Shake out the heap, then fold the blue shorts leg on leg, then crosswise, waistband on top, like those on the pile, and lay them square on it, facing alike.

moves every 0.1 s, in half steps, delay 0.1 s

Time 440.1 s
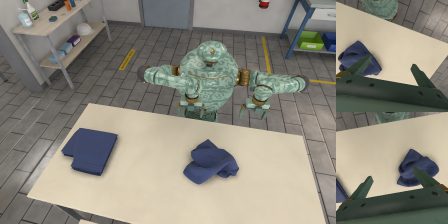C549 R526710429500600500599500486110e465664467 L612715429500600500599500486110e676678457

hold
R501504496500502500500 L494504501500502500500
R499510487500504500494 L483510501500508500494
R496522473500508500500 L468518501500514500500
R494532462500512500494 L454526501500518500494
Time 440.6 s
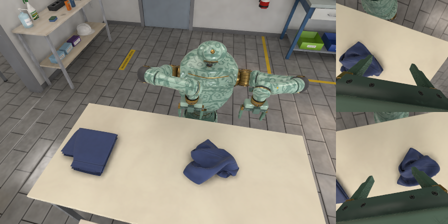C549 R526711427500600500599500484104e466665467 L609717429500600500598500482104e675679456

R493540452500516500500 L441534502500524500500
R493546445500518500495 L433540503500528500495
R493550442498518499500 L428544503500530500500
R492550440497518501494 L427544502500532500494
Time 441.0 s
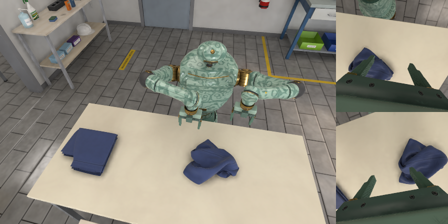C549 R524721416500600501596500472093e468669462 L597725429500600500593500464093e667681448

R492550440497520501500 L427544502499532502500
R492550440498520499494 L428544503499532502495
R494552441500518500500 L428544503499530502500e437536461
R492550440500520500495 L427544502500530500494e432542462
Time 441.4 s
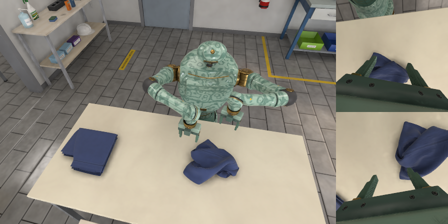C549 R522732403500600501591500459081e472677456 L581734429500600500582500443082e654686438

R492550440497520501500 L427546502500532500500
R492550440497520501496 L427544502499532502496
R494546443497518501500 L431540502499528502500
R495542449498516499500 L441538502499526502500
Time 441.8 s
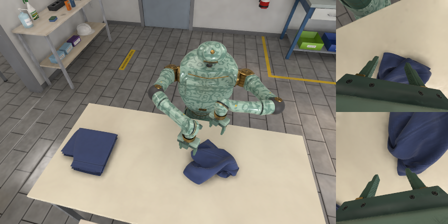C549 R521743390500600501584501446072e479684450 L566744429500600501568500426072e639694431

R495534461498512499500 L454530501500520500500
R497524472499508502500 L466520501498514499500
R498512484499506502500 L480510501497510501500
R501504496498502499497 L492504502499504502497
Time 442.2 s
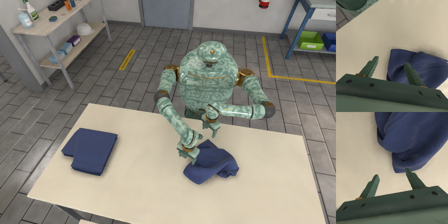C549 R520750382500600501579501439072e487691447 L556749429501600500557500418072e629699428

R500498500498500499500 L499500502500500500497
L500500500500500500500
hold
L502498501
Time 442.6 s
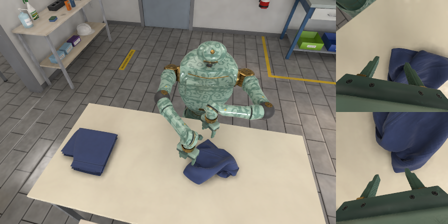C549 R520750382500600500579500439069e488692447 L556750429500600500556500417069e628700428

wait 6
R502498501 L501498503
hold
hold
R500498500 L500500500
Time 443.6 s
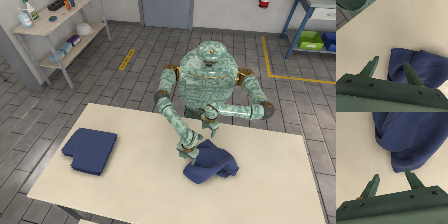C549 R520750382500600500579500439069e488692447 L556750429500600500556500417069e628700428

R502506494 L499506497500498500500
R506516487500502500495 L499516494500496500495
R510530478500504500500 L499530490500496500500
R509540472500504500500 L501540488500494500500e500538500
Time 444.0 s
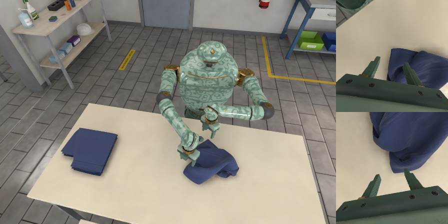C549 R521752380500600500578500438064e490693446 L556752428500600500558500418064e628701428

R507544478499504502500 L501546491500494500500
R506546484499504502496 L499548494499494502496
R504550491 L499552497
R503550495 L501550498500498500500
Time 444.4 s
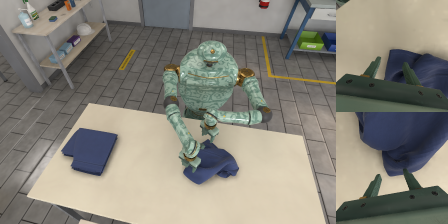C549 R522762376500600500577501436060e500701444 L556762426500600500561500421060e628709428

R502540497 L503540499500498500500
R500528500 L502528501
R500512500 L501514503
L499504502
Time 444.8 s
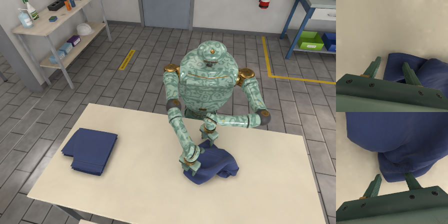C549 R522770375500600500577500436060e503707444 L556770426500600500562500421060e628715429

hold
hold
R499500502
R499502502 L502502501
R502504501 L502504501
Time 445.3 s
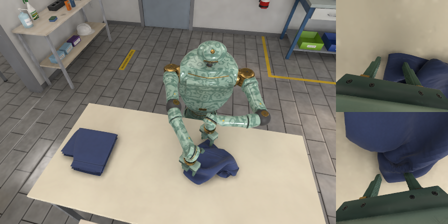C549 R522770375500600500577500436060e503707444 L556770426500600500562500421060e628716429

R502504501 L500504500
R500504500 L500504500
R499506502 L499504502
R501506503 L499506502
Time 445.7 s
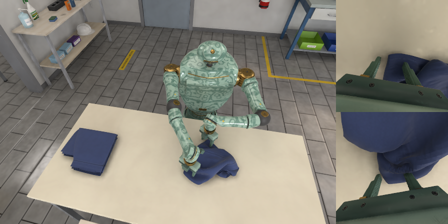C549 R522772375500600500577500436060e504708444 L556772426500600500562501421060e628717429

R499504502
R500504500 L502504501
R500506500 L502506501
hold
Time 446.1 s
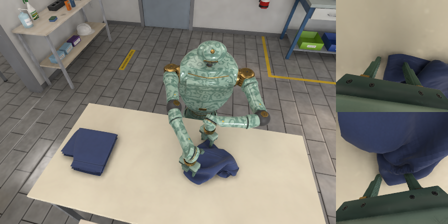C549 R523773375500600500577500436060e504709444 L556772426500600500562500421060e628717429

hold
R500506500500500500500
hold
R499504502
hold
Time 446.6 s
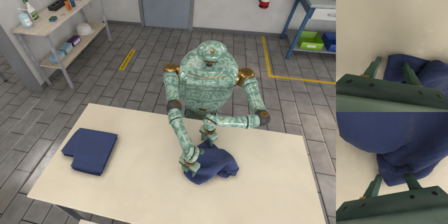C549 R523773375500600500577500436060e504709444 L556772426500600499562500421060e628717429

hold
R499504502502500501492 L501504503501500498492
hold
hold
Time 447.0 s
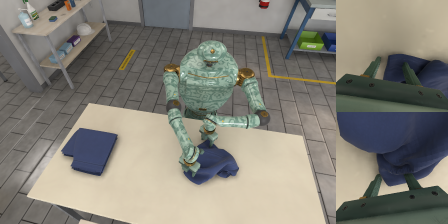C549 R523773375500600500577499436056e504709444 L556773426500600499562499421053e628717429

hold
R499506502499500502490 L499504502502498501493
R499506502499500502490
R499504502502500501492 L501504503502500501492
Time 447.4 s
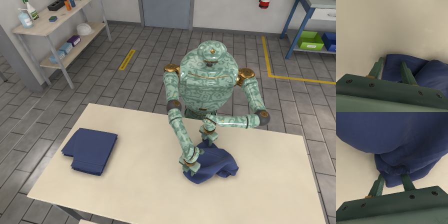C549 R523773375500600499577499436043e503709444 L556773426500600499562499422046e628717429

hold
R501506503
hold
R498506503500500500492 L499504502503500499490
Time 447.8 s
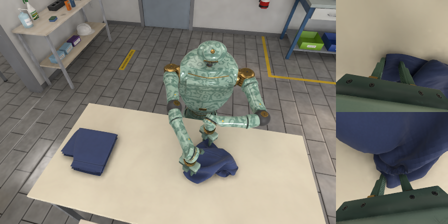C549 R523773375500600500577499436035e504709444 L556772426500600499562499422038e628717429

L499504502503500499490
R498506503502500501492 L499504502502500501491
R499504502
L501506503502500501503
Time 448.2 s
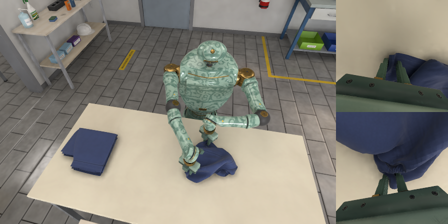C549 R523773375501600499577499436021e503709444 L556772426500600499562499422019e628717429

R499506502
R499506502501500503491 L501504503503500499490
R499506502501500503490 L502504501503500499490
hold
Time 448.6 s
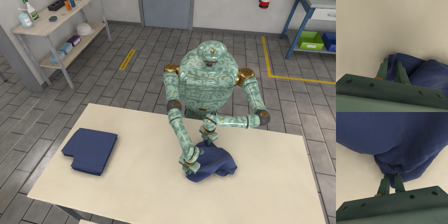C549 R523773375500600500577500436013e504709444 L556772426500600499562500422014e628717429

R499506502500500500500
R499506502500500500495 L500506500501500498493
L500506500501500498493
L499504502500502500496
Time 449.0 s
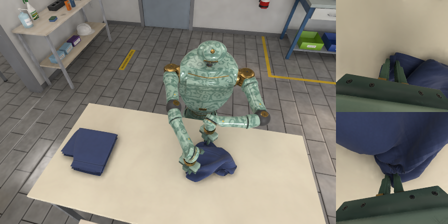C549 R522773375500600499577500436009e503709444 L556772426500600500562500422012e628717429

hold
R502506501502500501495 L502506501500500500495
R502506501502500501495
hold
